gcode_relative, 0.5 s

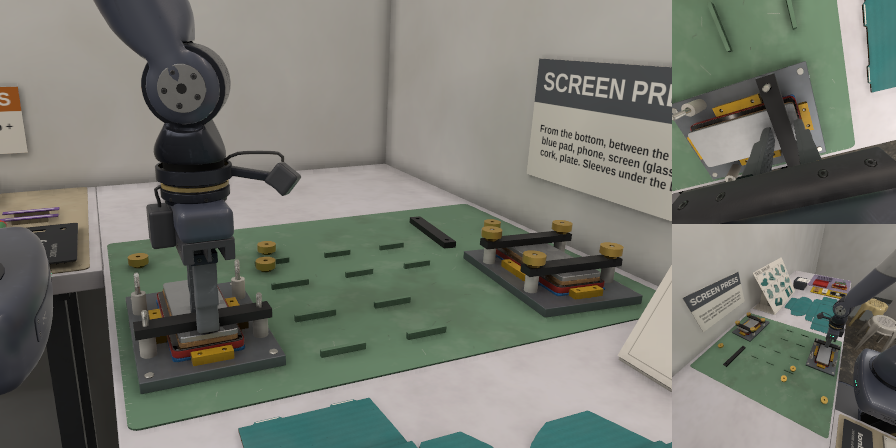R 323 -83 50, 0 0 -100, -1 -100 0, 28. Base. Camera 236 -635 320, 37 88 -31, 92 -38 1

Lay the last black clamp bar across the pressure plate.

G91 G1 X8.3 Y5.2 Z24.6 A0.0 B0.1 C1.5 S30.2
